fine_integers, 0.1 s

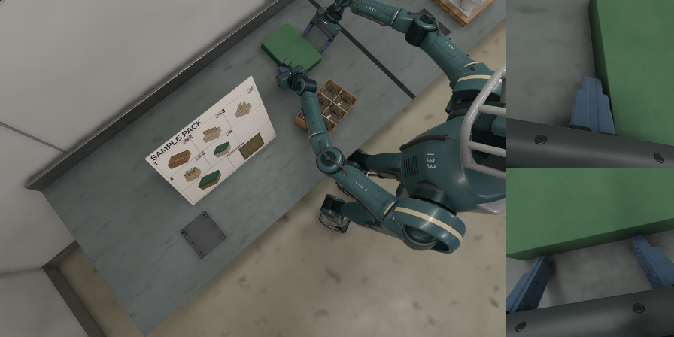R 610 -334 16, 20 60 -78, 95 -32 0, 90. L 661 -163 22, 66 -42 -62, -53 -85 1, 0. Base. Camera 430 463 1121, 11 -19 -98, -86 -51 0
61014,-33410,1559,-21467,-15423,-7591,8957,66123,-16346,2197,25208,-7091,12189,0,0,0,0

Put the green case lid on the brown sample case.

61073,-33128,656,-21490,-15465,-7502,8952,66397,-16416,2094,25220,-7090,12164,0,-2,-10,-3
